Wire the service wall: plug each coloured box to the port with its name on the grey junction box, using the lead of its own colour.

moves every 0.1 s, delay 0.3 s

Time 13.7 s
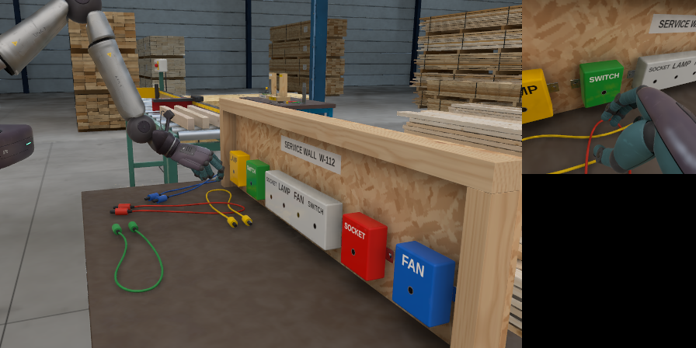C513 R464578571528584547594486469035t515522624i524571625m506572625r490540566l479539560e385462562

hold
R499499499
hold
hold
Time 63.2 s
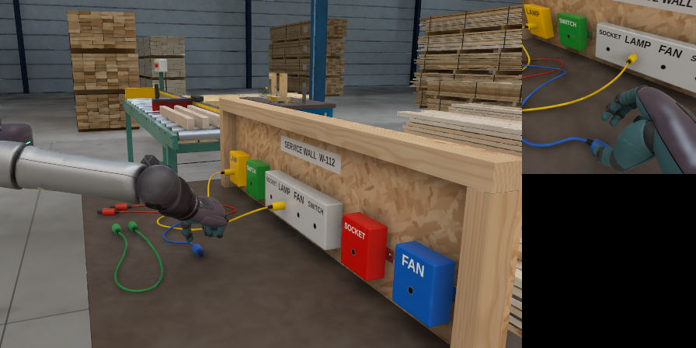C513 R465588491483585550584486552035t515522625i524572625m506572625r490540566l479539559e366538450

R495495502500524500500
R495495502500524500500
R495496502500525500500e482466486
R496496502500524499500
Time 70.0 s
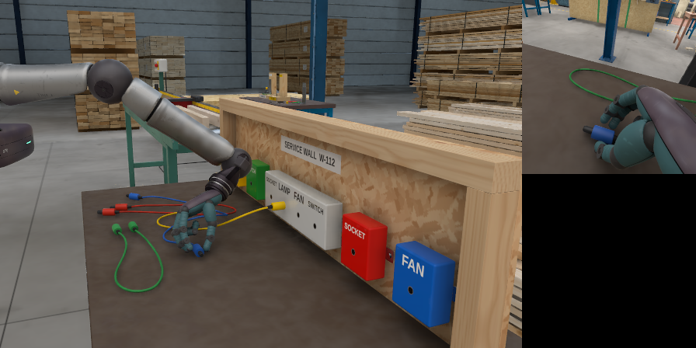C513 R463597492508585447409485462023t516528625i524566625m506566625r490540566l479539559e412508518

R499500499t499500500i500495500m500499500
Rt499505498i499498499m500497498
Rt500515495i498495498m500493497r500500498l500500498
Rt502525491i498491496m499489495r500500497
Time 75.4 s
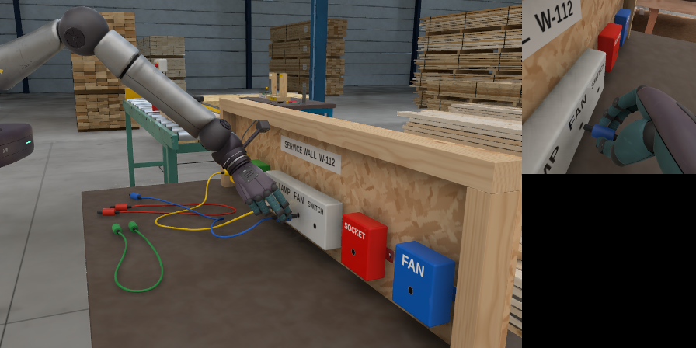C513 R510580500548586518535500406013t516533624i523561625m506561625r490543556l478541551e405482503

R508499507500503499500t503524491i499489496m499488495
R508500509t504526489i498488495m499487494
R508501509500503500500t504529487i498486495m499485493
R508500510500502500500i498487495
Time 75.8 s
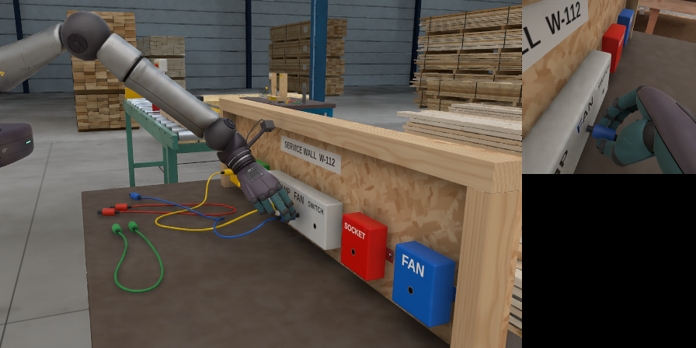C513 R512580500547586517534500406013t514533624i523560625m506562625r490543556l478541551e406484504

R509500511t506529488
R509500510501501499500t507528488
R510500510501500499500t506529488
hold
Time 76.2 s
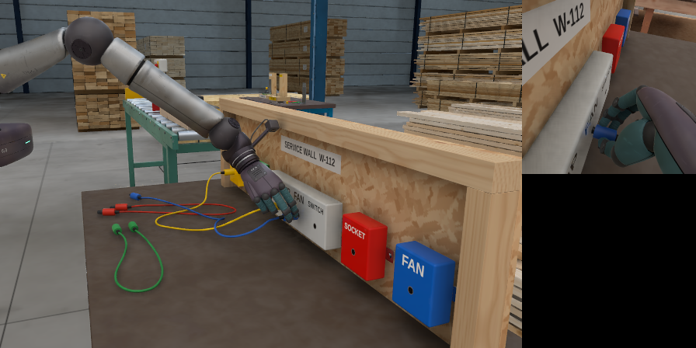C513 R514581501548586515530500405013t513533624i523560624m505562625r490543556l478541551e407487506

hold
hold
R501500503
R497499499500499500500
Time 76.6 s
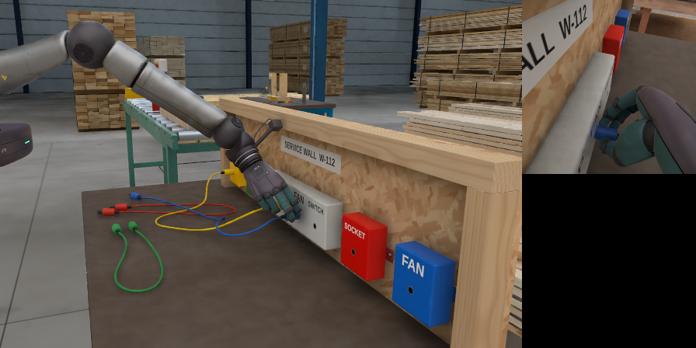C513 R515580502548586514528500404012t511534623i524560624m505563625r490543556l478541551e408489507

R496499498
hold
R498499500
hold
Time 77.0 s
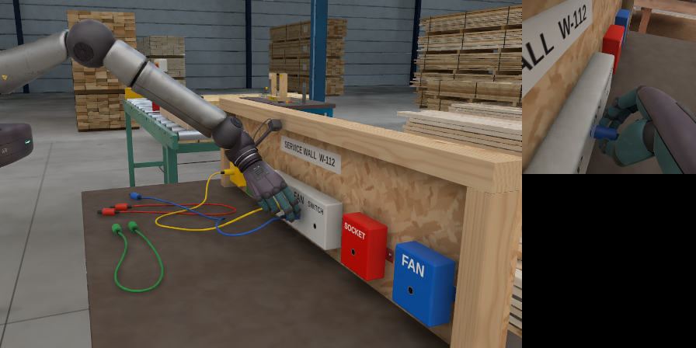C513 R515580502548587514529499404012t512534623i524560624m505563625r490543556l478541551e408487506

hold
R500499501t502515495i499493498m500492497
Rt499500500i499500500m500499500
R501499501t500498500i500502500m500502500
Rt500496500i500504500m500504500
Rt501490500i501510500m500510500r500499502l500499502
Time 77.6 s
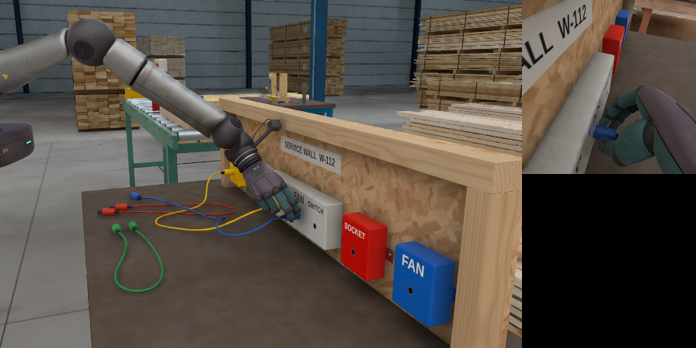C513 R515580502548587514529499404013t513534624i524560625m505563625r490543556l478541551e408487506

R497498500t502490500i500511500r501497503l501497503
R490490500t502493501i500511501m501504500r500498506l500498505
R481480502i499505501r500499504l500499503
R469473508500495499500t501500500i500500501l500500502
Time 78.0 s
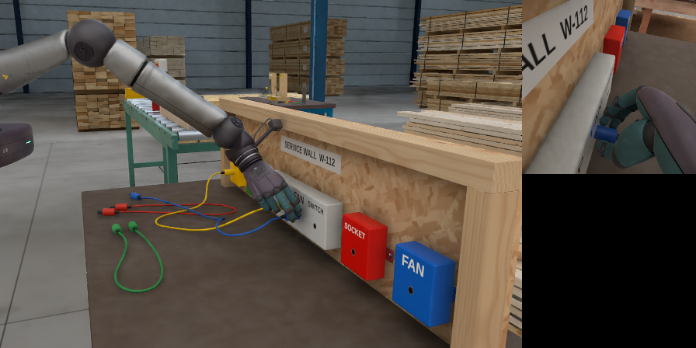C513 R515580502548587514529500404028t513526624i524566625m505570626r490542557l478541552e408487506

R460474516499489499500i500498500r500500502l501500502
R457480522499482500500r500500502
R458486525499479500500r500500502l501500502
R460491526499477500500r500500502l500500502
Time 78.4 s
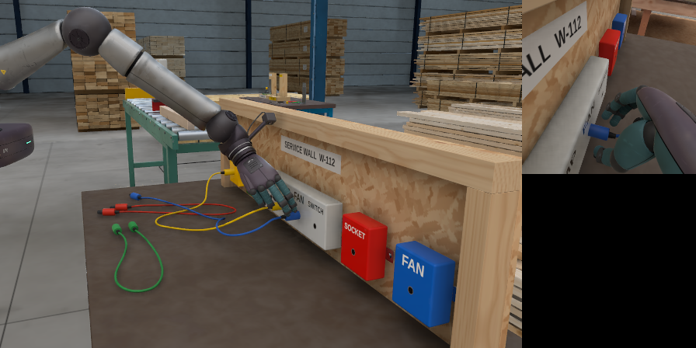C513 R510575503548586515530499405037t514521625i524574626m506572626r490540561l478539556e405479506

R461494528499476499500r500500502
R461496529499475499500r500500502
R462498530499475499500
R463499530499475499500
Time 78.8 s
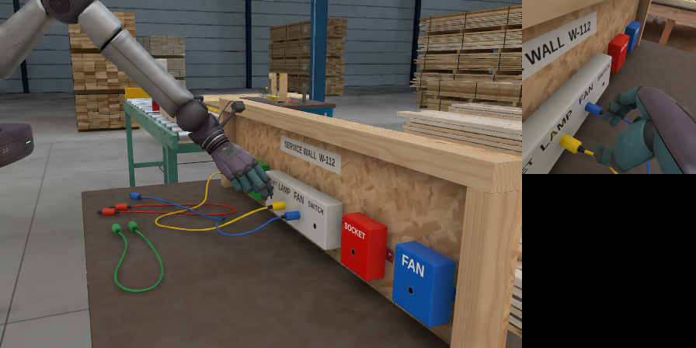C513 R496569511545586524551497414035t515522624i524572625m506572626r490540564l479539558e397464505

R464499531500475499500
R464500531500475499500
R464501531500475499500
R465502531500475499500e489510464
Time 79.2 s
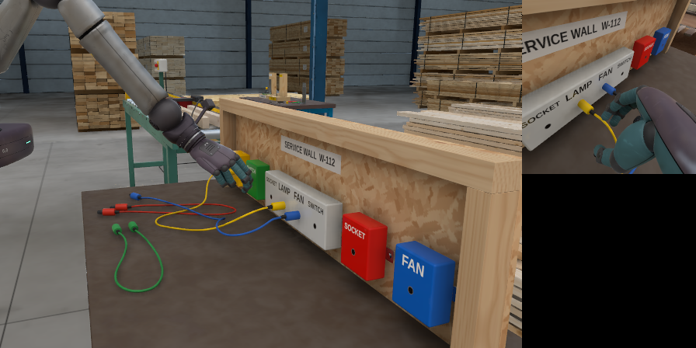C513 R481569523536586536576495435035t515522624i524572625m506572626r490540566l478539559e389458497

R465503532500475499500
R466504532500475498500
R466504532500476498500
R465505532500476498500
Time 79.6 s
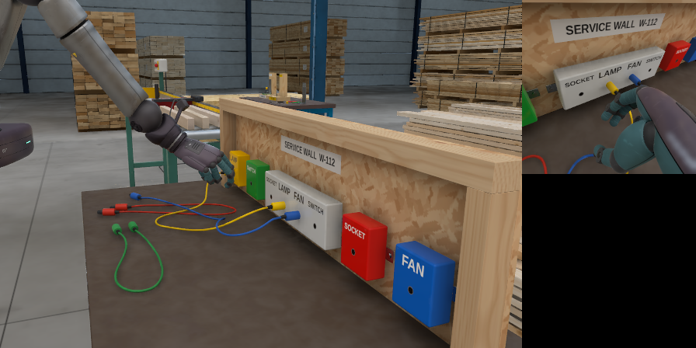C513 R469569534525586544592494460035t515522624i524572625m506572626r490540566l478539559e385460485

R466505532501476498500
R466506532501475499500
R466507532501475499500
R466507533501475499500
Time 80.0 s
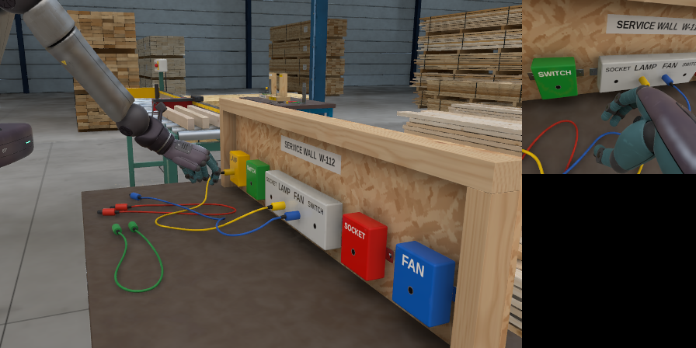C513 R457571546513586549599492488035t515522624i524572625m506572626r490540566l478539559e384465476

R466507533501476498500
R466507533501476498500
R466508533501476498500
R466509533501475499500
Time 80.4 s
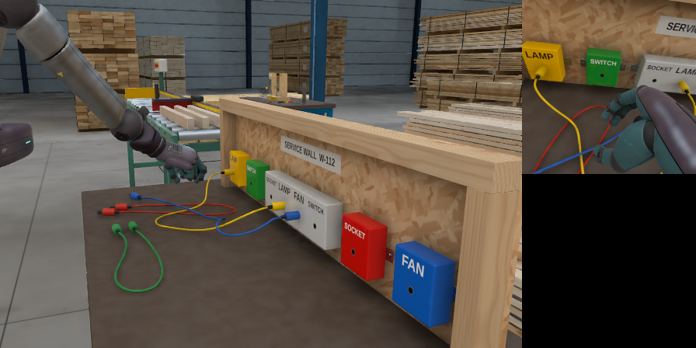C513 R445573557499586552598491517035t515522624i524572625m506572626r490540566l478539559e384473470

R467509533501475499500
R467510533501475499500
R466510533501476499500
R465511533501476499500
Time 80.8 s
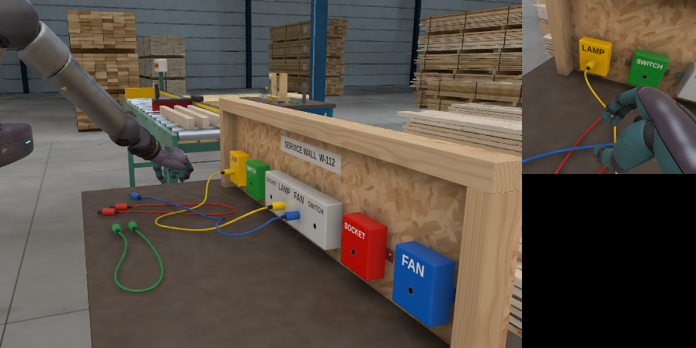C513 R434576567488585551590489541035t515522624i524572625m506572626r490540566l478539559e385480467

R465511532501478499500
R467512531501483499500
R470511527501489500500
R479508518501494500500
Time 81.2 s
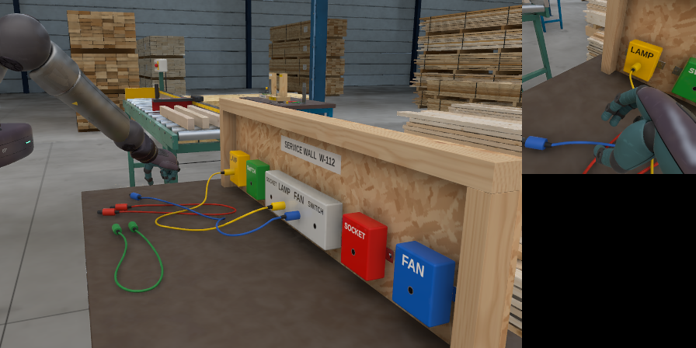C513 R422580578474585546575487565035t515522624i524572625m506572626r490540566l478539559e390490468

hold
hold
hold
hold
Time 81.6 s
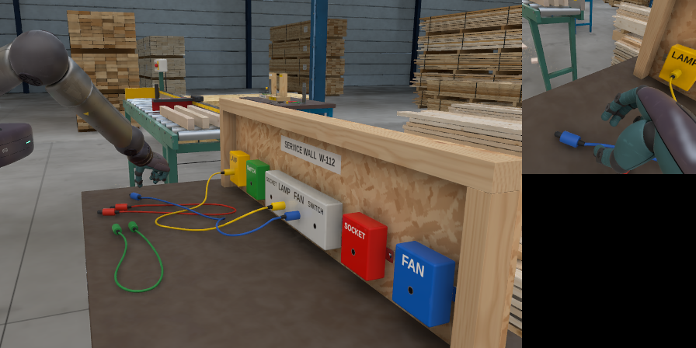C513 R412584588468585542563486577035t515522624i524572625m506572626r490540566l478539559e395496473

R490505508500501500500
R481512516500502500500
R474520521500502500500
R476524519500502500500
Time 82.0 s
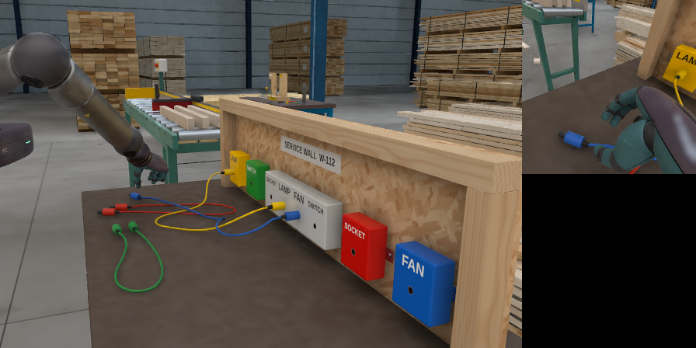C513 R411584588467585542562486577035t515522624i524572625m506572626r490540566l478539559e395496473

R482524514500502500500
R489521509t500504500i500495500m500495500
R494516504
R497511501t500504500i500495500m500495500
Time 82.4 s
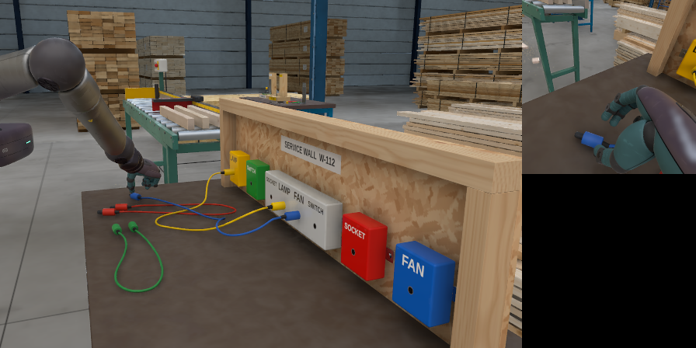C513 R404591595468585543564486576035t515522624i524572625m506572626r490540566l478539559e400498479

R499506499t500504500i500495500m500494500
Ri500495500m500495500
Rt500504500i500495500m500494500
Rt500504500i500495500m500494500
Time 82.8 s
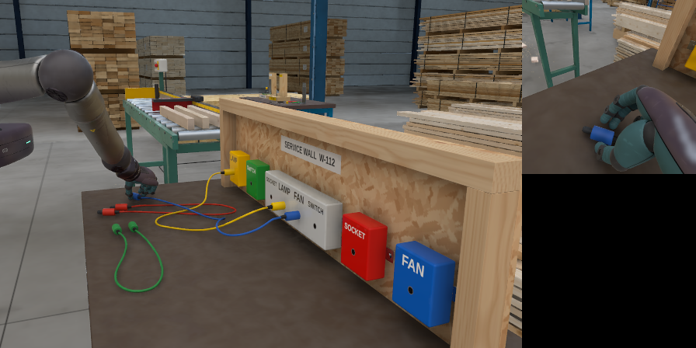C513 R402596596468585543564486575026t515526624i524567625m506567626r490540566l478539559e402504482

Rt500504500i500495500m500494500
Rt500499500i500494500m500499499
Rt500505499i499497499m500496498
Rt501516495i498494497m500492496r500500498l501501498
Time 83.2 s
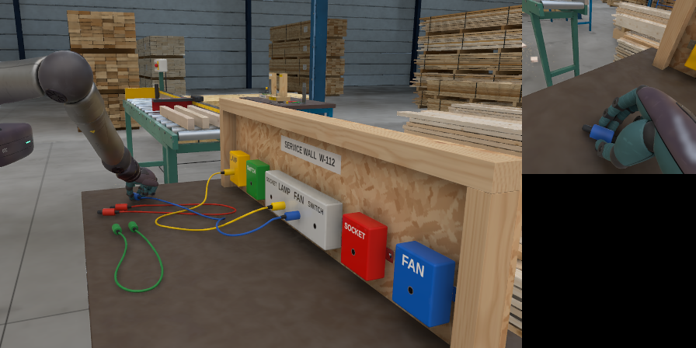C513 R402596596469585543564486575017t515529625i524561626m506561626r490540566l478539559e402504482

Rt502525491i498490496m499489495r500500497
R499498500t502522492i498491496l501501497
R499486500t501518494i499492497m499491496r500500497
R499471500t501517495r500500497l500500498
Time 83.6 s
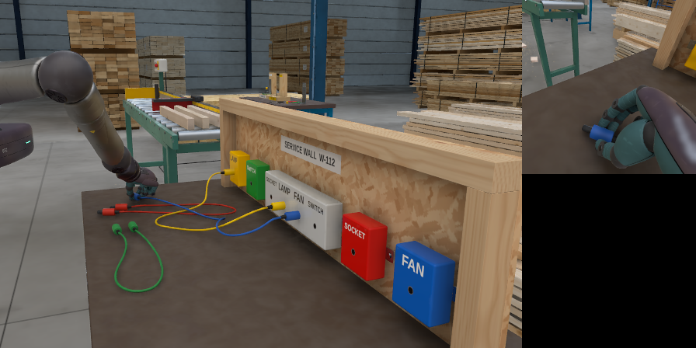C513 R402597596469585543564486575014t516531624i524559625m506559625r490540564l479540558e402504482

R499454500r500500497l500500498
R499444499i498492497r500500497l500500498
R499445500l500501498
R498453500r500501497l500501498
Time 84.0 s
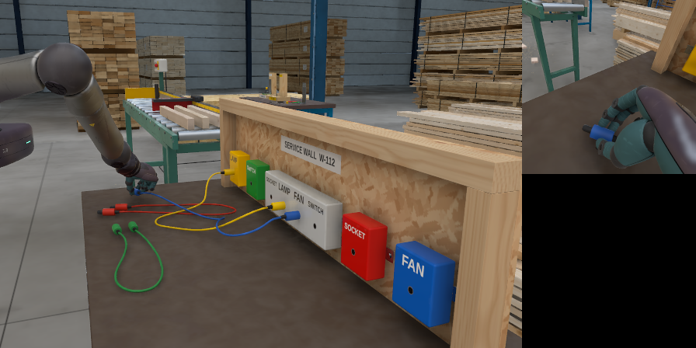C513 R402591596469585543564486575014t515531624i524559625m506560625r490540561l479540555e402500482

R498470500l500501498
Rl500501498
Rr500501499
hold
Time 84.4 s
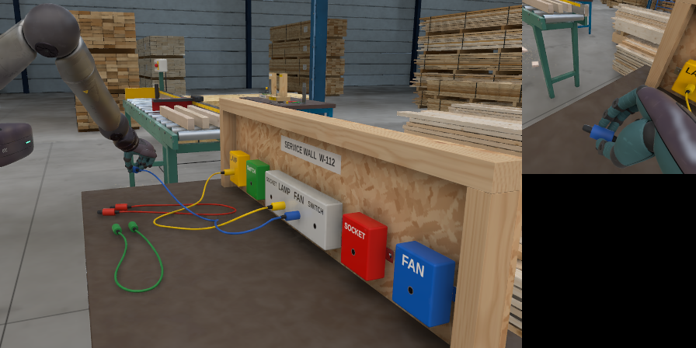C513 R402574596469585543564486575014t515531624i523559625m506559625r490541558l478541553e398483483

hold
Rt501518494r499501499
hold
B502494500
B506484500
R500499498 B510471500
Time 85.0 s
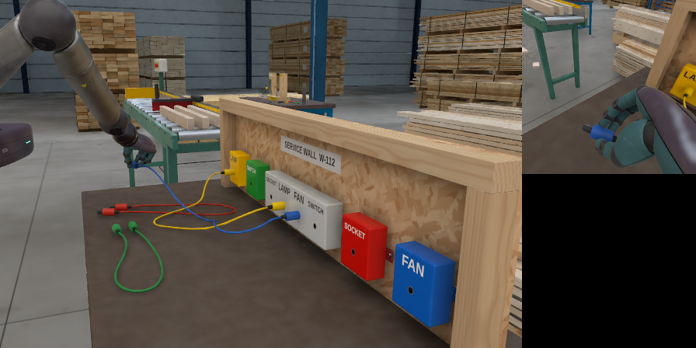C513 R402571596469585543564486575014t515531624i523559625m506559625r490542556l478542551e396480482

B514461500
B517452500
B520445500
B521440500
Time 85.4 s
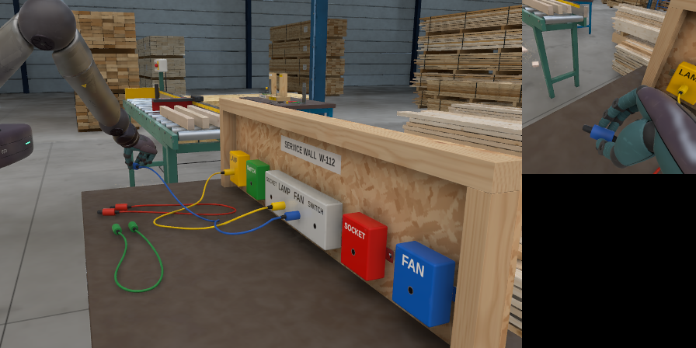C513 R404572591469585543564486575014t515531624i523559625m506559625r490542556l478542551e398480476

B522437500
B522437500
B521439500
B520443501
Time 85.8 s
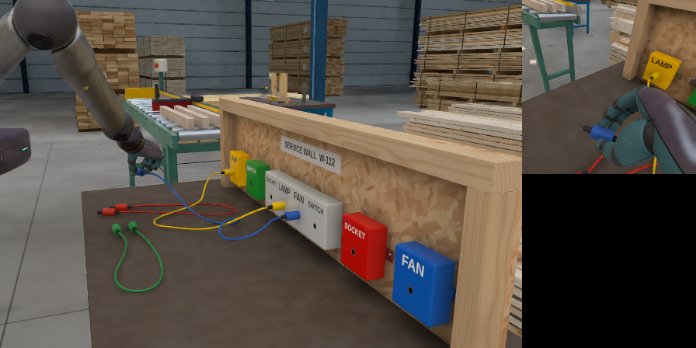C513 R415572565468585543564486575014t515531624i523559625m506559625r490542556l478542551e410480448

B518450501
B515458500
B511468500
B507479500
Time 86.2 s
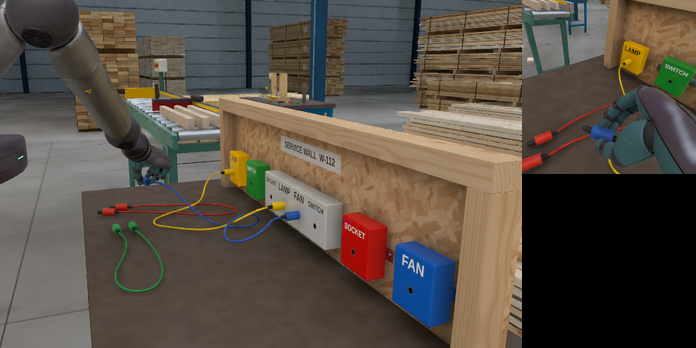C513 R423571543468585543564486575014t515531624i523559625m506559625r490542556l478542551e418480429

hold
hold
hold
hold
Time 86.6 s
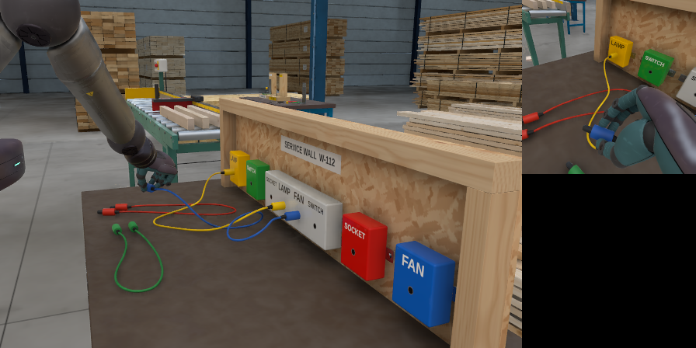C513 R429571528468585543564486575014t515531624i523559625m506559625r490542556l478542551e424480414

hold
hold
hold
hold
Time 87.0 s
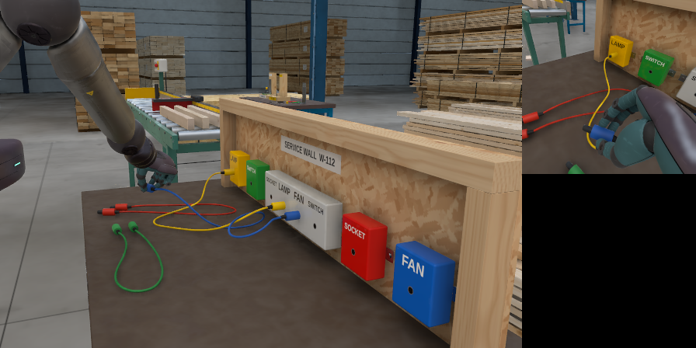C513 R429571529468585543564486575014t515531624i523559625m506559625r490542556l478542551e424480415

R508499488
R519499475500502500500
R530499460500508500500
R534499452500514501500
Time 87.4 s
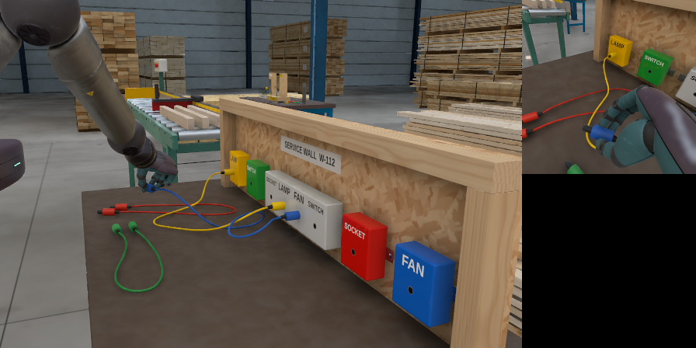C513 R430571529468585543564486575014t515531624i523559625m506559625r490542556l478542551e423480414

R535499449499519501500
R535499449499522501500
R534498449499523501500
R534498449500524502500
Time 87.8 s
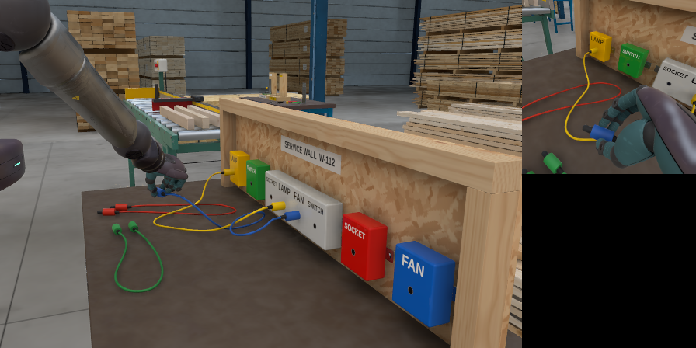C513 R439571516472584546572486568014t515531624i523559625m506559625r490542556l478542551e418482404

R533499449500524502500
R534499450499524502500
R533499450499524501500
R534499450499524501500
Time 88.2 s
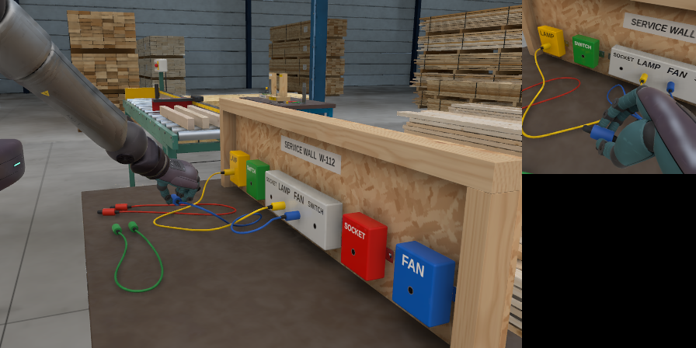C513 R452571499484584551588488546014t515531624i523559625m506560625r490542556l478542551e408478396

R533499450500524501500
R533499451500524501500
R534499451500524502500
R534499451500524502500
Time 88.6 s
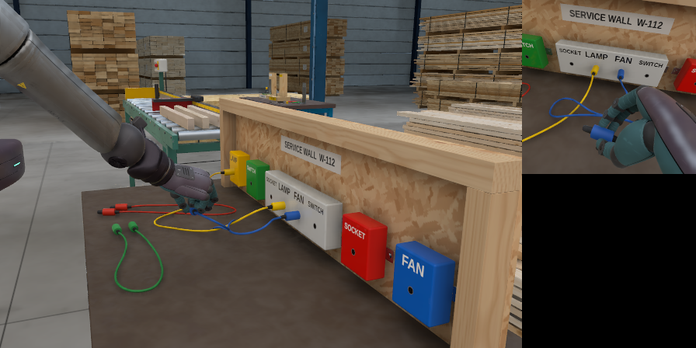C513 R465571482498584553598490519014t515531624i523559625m506560625r490542556l478542551e401474393

R534499452500524501500
R534499452500524501500t501518494i499493498m500492497r500501500
R535500452500525501500
R536500453501525501500t501519493i499492497m500491496
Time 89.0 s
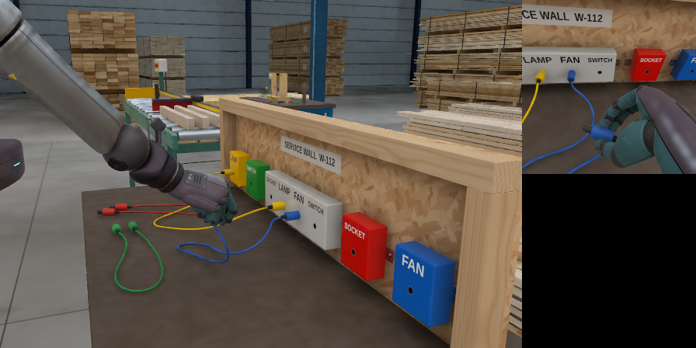C513 R477571465511584553599493491014t515531624i523559625m506560625r490542556l478542551e399469393

R536500454501524501500
R536500454501524501500t501521492i498490496m499489495
R537501455500524501500t502523491i498489496m499488494
R538502456500524501500t502525491m499487494e524497528
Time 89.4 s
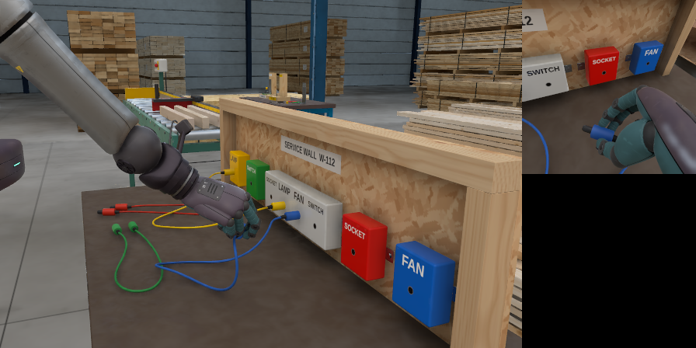C513 R490571448524584549593495463013t515531624i524559625m506560626r490543556l478542551e401466398

R539502457500524501500
R540503457501525501500
R541504459501525501500
R542505461501524501500
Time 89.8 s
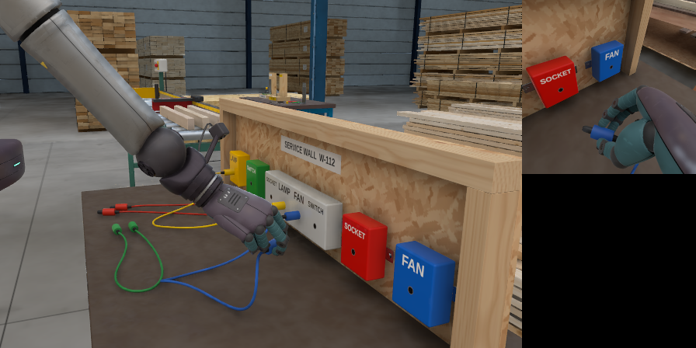C513 R504572432536584541579497438013t515531624i524559625m506560626r490543556l478542551e407464406

R541506467501522500500e536515552
R540506472500521500500e534521552
R542507477500519500500e530530536
R547510482500516500500e527543516
